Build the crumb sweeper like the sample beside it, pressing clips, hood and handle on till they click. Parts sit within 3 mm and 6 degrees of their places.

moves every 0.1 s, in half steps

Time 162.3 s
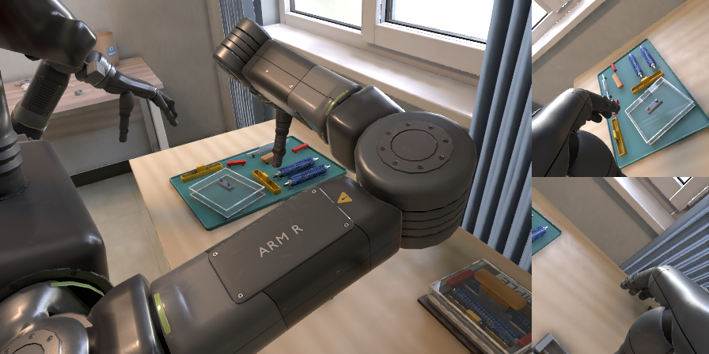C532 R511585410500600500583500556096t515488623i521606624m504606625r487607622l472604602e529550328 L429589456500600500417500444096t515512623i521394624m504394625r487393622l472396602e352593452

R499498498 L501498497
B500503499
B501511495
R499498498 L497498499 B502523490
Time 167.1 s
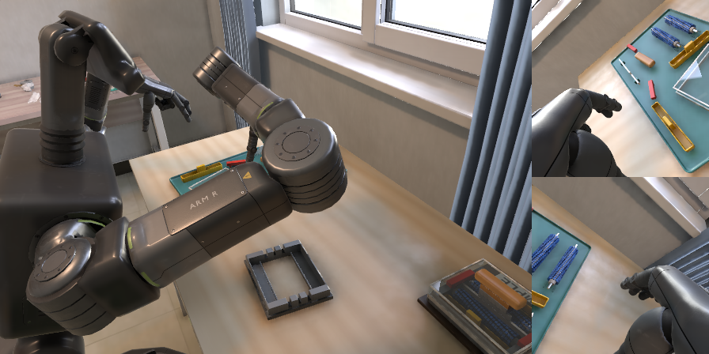C532 R497603446500600500591500541096t515488623i521606624m504606625r487607622l472604602e508566365 L424607505500600500409500459096t515512623i524395624m506394625r490460570l478462562e359619519

Lr500500498l500499497
L501498497498502501500r500500498
L505500497497504499500r500500498
L509500499496508500500r500500498e510508501
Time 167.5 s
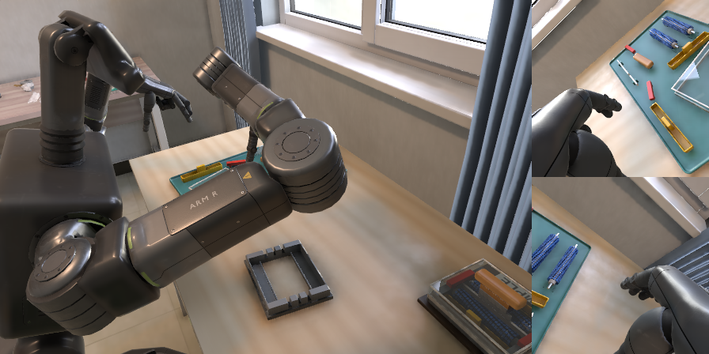C532 R497603446500600500591500541096t515488623i521606624m504606625r487607622l472604602e508566365 L425607505500600498408499461096t515512623i524395624m506394625r490460567l478461560e359619519

L514502501494512501500e515512502
L520502502491516501500e521514504
L524504502490520499500e523516503
L529504501487524498500e527518502
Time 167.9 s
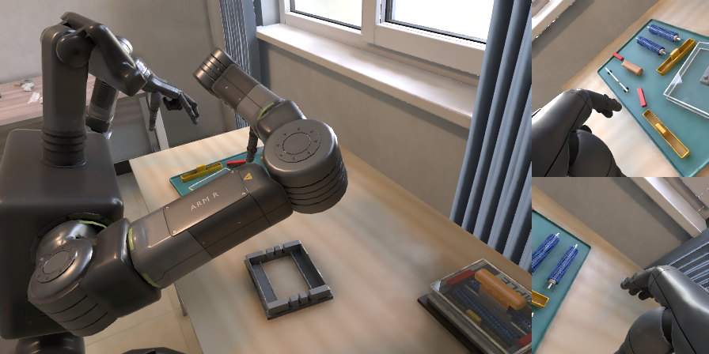C532 R497603446500600500591500541096t515488623i521606624m504606625r487607622l472604602e508567365 L429608506499600492404497472096t515512623i524395624m506394625r490460566l478461560e363621519

L536504502487528498500e532518502
L542506500486532497500e539518502
L551508500486534497500e546518503
L557510498485536495500e550518502
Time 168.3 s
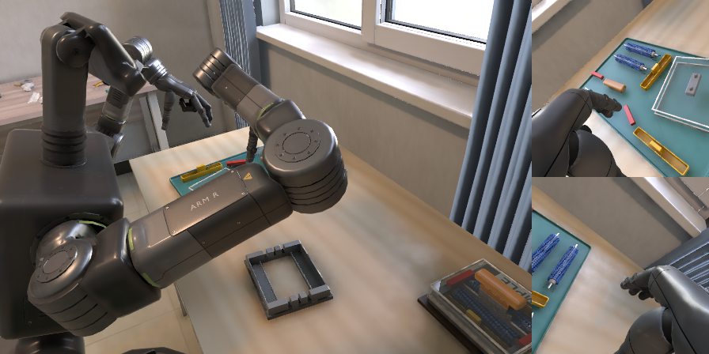C532 R497603446500600500591500541096t515488623i521606624m504606625r487607622l472604602e508567365 L439610506497598482400496495096t515512623i524395624m506394625r490460566l478461560e370624520

L564508494487540494500e555514502
L569510491486542492500e560512503
L574508488488542491500e565506503
L580508485489542490500e568502504
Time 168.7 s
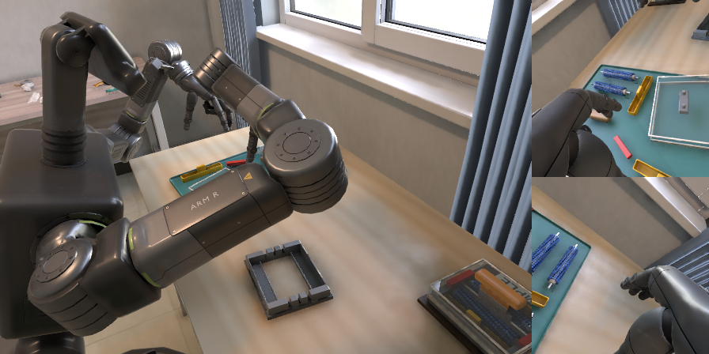C532 R497603446500600500591500541096t515488623i521606624m504606625r487607622l472604602e508567365 L453612505496596474403502524096t515512623i524395624m506394625r490460566l478461560e382626521

L584508480494542490500e569494503
L586510476494542490500e571490502
L587508474496540489500e572482499
L586508472498538489500e572476499
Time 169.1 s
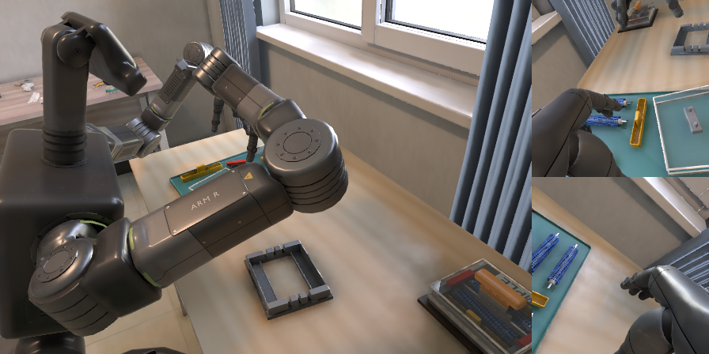C532 R497603446500600500591500541096t515488623i521606624m504606625r487607622l472604602e508567365 L471614500494596472414510551096t515512623i524395624m506394625r490460566l478461560e397624522

L585506470503536489500e569470498
L582508469505534490500e566464498
L577506473507532491500e563460497
L573506475508528490500e560456495
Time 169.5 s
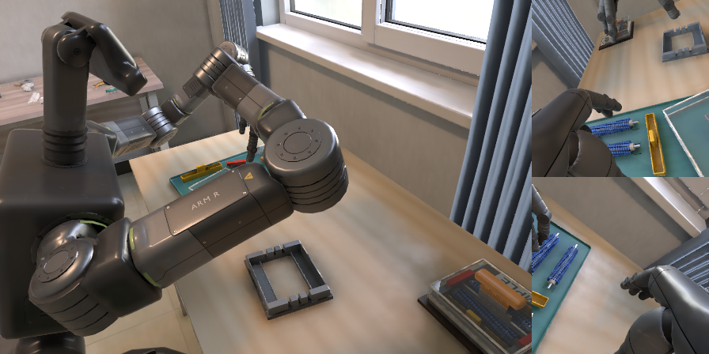C532 R497603446500600500591500541096t515488623i521606624m504606625r487607622l472604602e508567365 L487616495493597476430512570096t515512623i524395624m506394625r490460566l478461560e410617521

L568506478511524491500e556456492
L562504484514522492500e549454492
L554504489514520492500e546454491
L550502493514516492500e539454491
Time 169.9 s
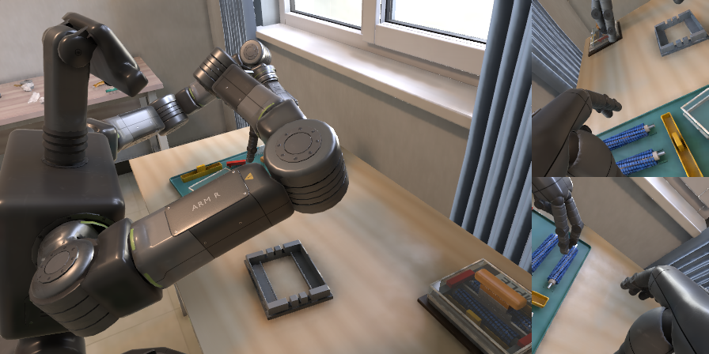C532 R497603446500600500591500541096t515488623i521606624m504606625r487607622l472604602e508567365 L499618493495599486442509581096t515512623i524395624m506394625r490460566l478461560e421607520

L543498498515512493500e533456489
L536498502515510493500e529460490
L531496505513510495500e524464490
L525496506511508496500e521470492
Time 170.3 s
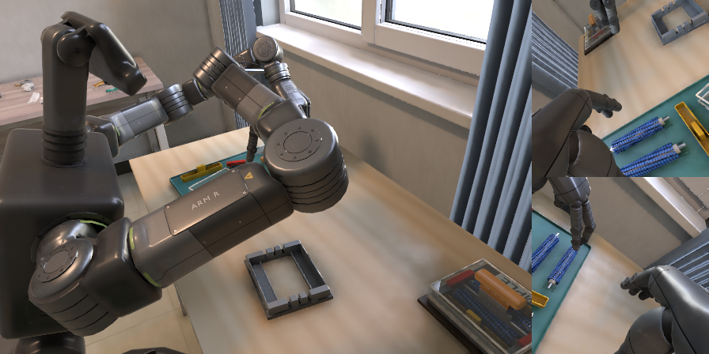C532 R497603446500600500591500541096t515488623i521606624m504606625r487607622l472604602e508566365 L507618495498600495448503585096t515512623i524395624m506394625r490460566l478461560e426599518

L519496505510506497500e516476492
L514494503507504496500e512482493
L508494502505502497500e509488495
hold
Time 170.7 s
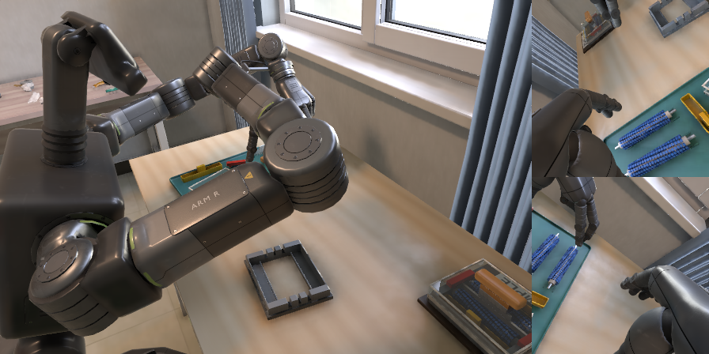C532 R497603446500600500591500541096t515488623i521606624m504606625r487607622l472604602e508566365 L510618496500600500450500587096t515512623i524395624m506394625r490460566l478461560e428595517

L501500497
hold
hold
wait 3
L498496497
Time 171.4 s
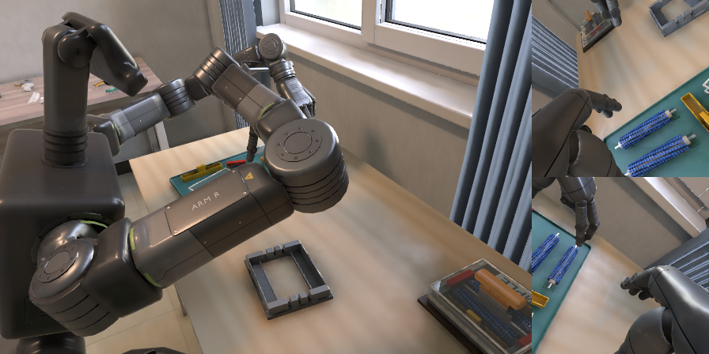C532 R497603446500600500591500541096t515488623i521606624m504606625r487607622l472604602e508567365 L510618496500600500450500587096t515512623i524395624m506394625r490460566l478461560e429595517

L497494495
hold
hold
hold
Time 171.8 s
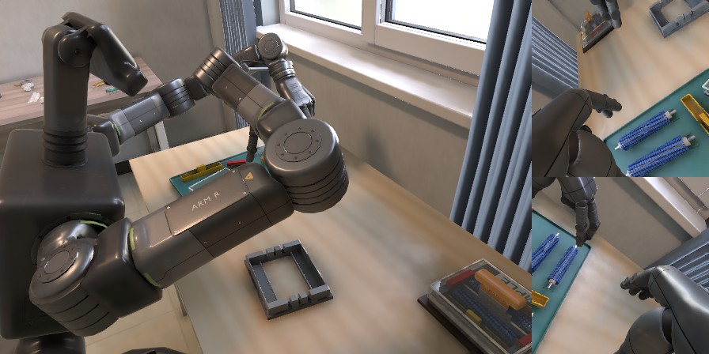C532 R497603446500600500591500541096t515488623i521606624m504606625r487607622l472604602e508567365 L510617495500600500450500587096t515512623i524395624m506394625r490460566l478461560e428595517

R507500468505500504500 L499518498t500497501i500506501m500503500
R515500435509498511500 L499538498t500492501i500511501m500508500
R524502404512498516500 L499558498t500488501i500514500m500512500
R528502392513498518500 L501564497502500499500t500488500i500512500m500512500
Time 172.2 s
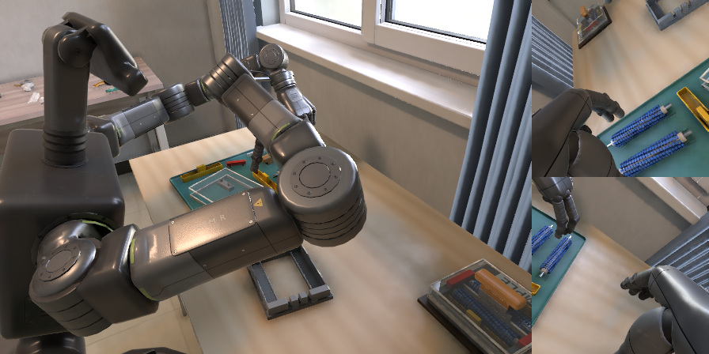C532 R500604433492600506591505542096t515488623i521606624m504606625r487607622l472604602e511570352 L510626496500600500450500587080t515502624i524409625m506404625r490460566l478461560e427598518

R531504384514498520500 L499560498t500489500i500512500m500512500
R532504383514498520500 L497548499t500488500i500513500m500512500
R533506380516498519500 L496526498t500486500i500511500m500512500
R531506381516498519500 Lt500489500i500505500m501511500
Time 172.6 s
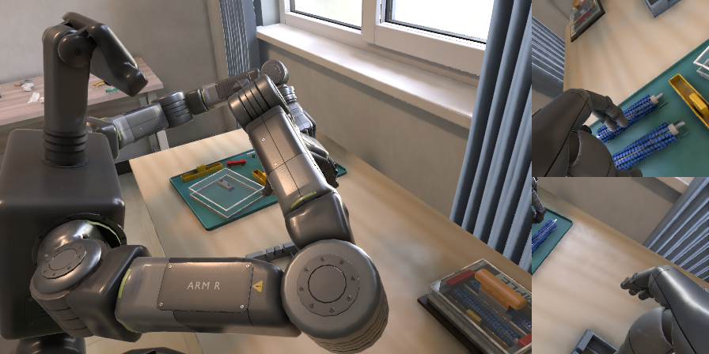C532 R507605411479597516589512544096t515488623i521606624m504606625r487607622l472604602e511580322 L510634496500600500450500587050t515486624i524424625m506420625r490460566l478461560e426603518

R531504381514498520500e444542356 L499498498t500495500i499503500m500503500
R534504382514498520500e430538365 Lt501478496i499512498m500510497r500499498l501500498
R534506382514498520500e421532380 Lt500498500i500501500m500502500r500499500l501500500
R534506382514498520500 Lt501489498i500504499m500507499r500500499l500500499
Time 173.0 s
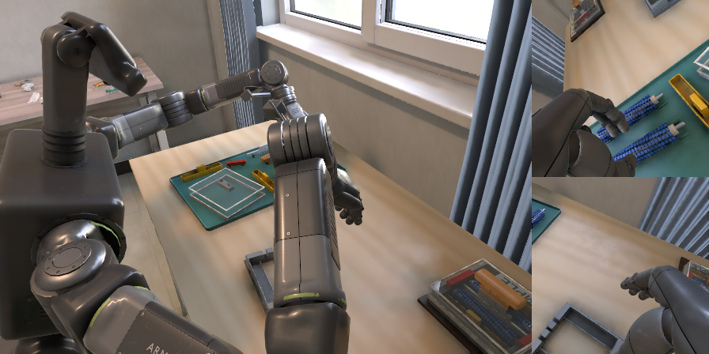C532 R513606388466591525586519547096t515488623i521606624m504606625r487607622l472604602e498588295 L510634496500600500450500587032t515474623i523429625m506427624r490459566l479461559e426603518

R532506383514498520500 Lt499509501i500494501m500497501r500500501l500500501
R532506383514498520500
R530506391513498518500
R528504399512498516500
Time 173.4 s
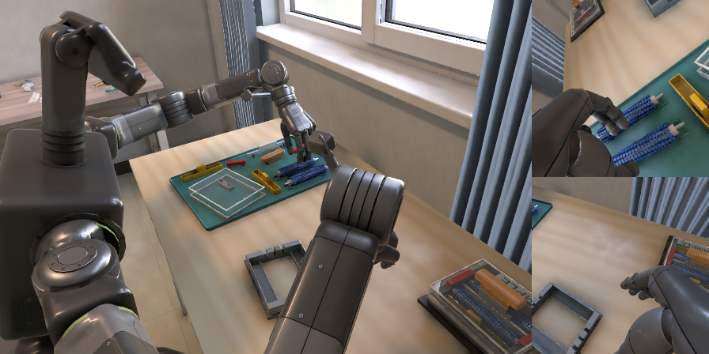C532 R520607365454583533583526550096t515488623i521606624m504606625r487607622l472604602e481591278 L510634495500600500450500587041t515481624i523425625m506425625r490460566l479461560e426603518

R520504420510498513500
R513502441506498510500
R508500467503500505500
R503498489501500502500
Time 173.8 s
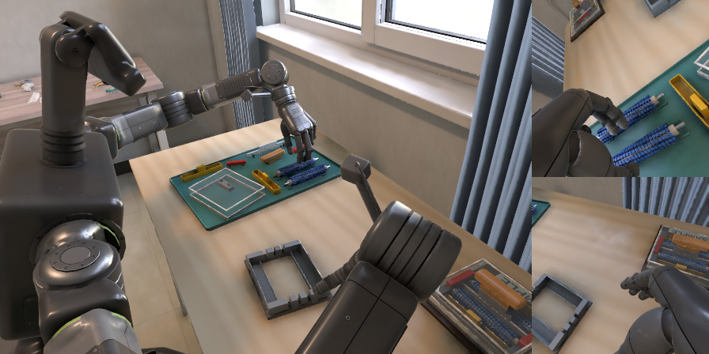C532 R522608355449578536581528552096t515488623i521606624m504606625r487607622l472604602e474591273 L510634495500600500450500587042t514481624i523425625m506425625r490460566l479461560e426603518

hold
R497498502
hold
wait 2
R496496500 L497498502
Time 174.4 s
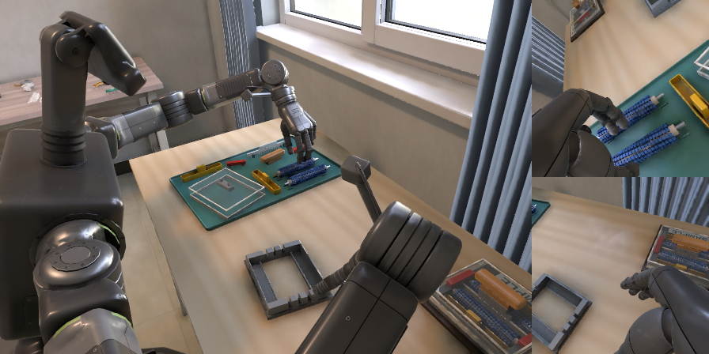C532 R522608355449578536581528552096t515488623i521606624m504606625r487607622l472604602e474591273 L510634495500600500450500587042t514481624i523425625m506425625r490460566l479461560e426603518

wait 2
R498496501
L498498501
hold
L498506501t501495501i500505500m500504501
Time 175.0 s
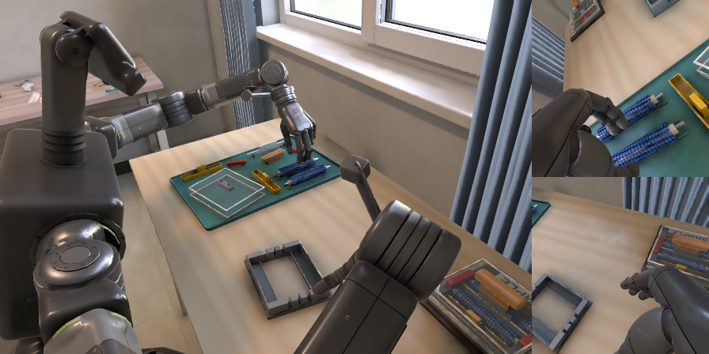C532 R522608355449578536581528552096t515488623i521606624m504606625r487607622l472604602e474591273 L510634496500600500450500587042t514481624i523425625m506425625r490460566l479461560e426603518

L498518501
L500530500t500495500i500505500m500505500
L500530500t500495500i500505500m500506500
L497524499t500495500i500505500m500506500e498506501
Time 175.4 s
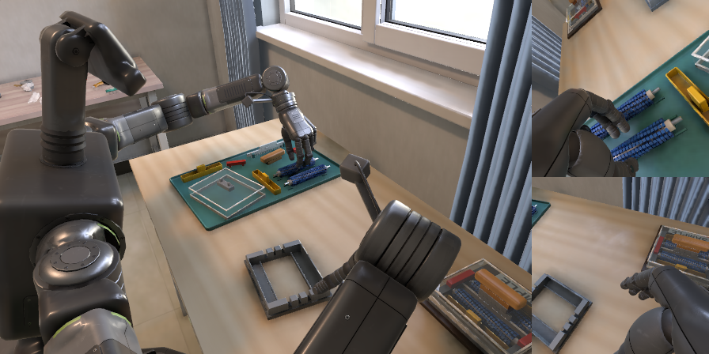C532 R522608355449578536581528552096t515488623i521606624m504606625r487607622l472604602e474591273 L510639496500600500450500587029t515475625i523431626m506431626r490460566l479461560e425606517

L497516499t500495500i500506500m500506500
L498506501t500495500i500506500m500506500
L498502501t500500499i500503500m500506500
Lt500494498i500502499m500502499r500500499
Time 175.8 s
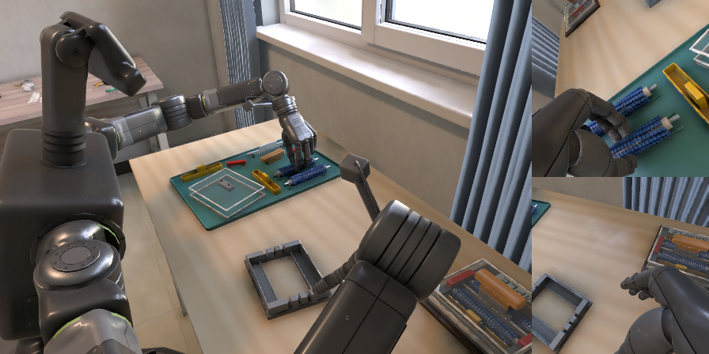C532 R522607355449578536581528552096t515488623i521606624m504606625r487607622l472604602e474591273 L510641496500600500450500587021t515472625i523436626m506436626r490460566l479461560e425606518

Lt501488496i500504498m500504497r500500497l500500498
Lt501483496i499506498m500505497l501500497
Lt501485496m500506497r500500497
Lr500500497l501499497
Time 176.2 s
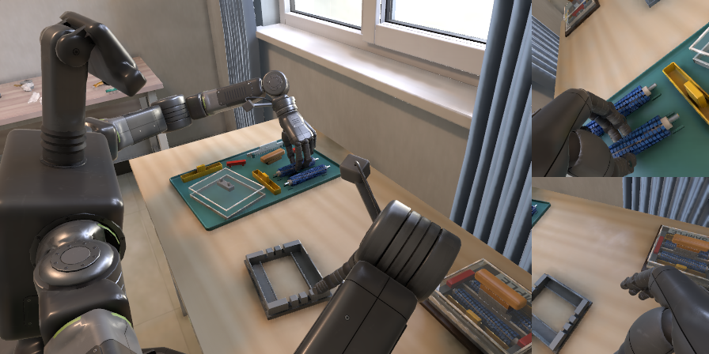C532 R522608355449578536581528552096t515488623i521606624m504606625r487607622l472604602e474591273 L510642496500600500450500587019t515470624i523436625m507436625r490460563l479461557e425606518

L498498501i499507498r500500497
L497486499r500500497l500500498
L497470499r500500497l500500498
L498452497499496498500
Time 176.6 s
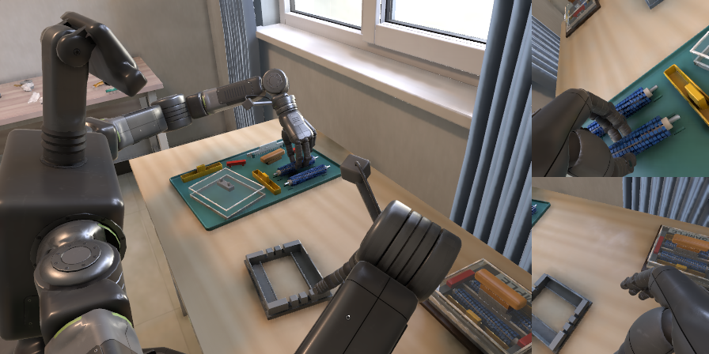C532 R522608355449578536581529552096t515488623i521606624m504606625r487607622l472604602e474591273 L510639496500600500450500587019t515470624i523436625m507436625r490460559l479460554e425605518

L497442490499492498500r500499497l500499498
L492432472500484500500
L489428446500476500500
L484442419500468500500r499499499l500499499e486476511
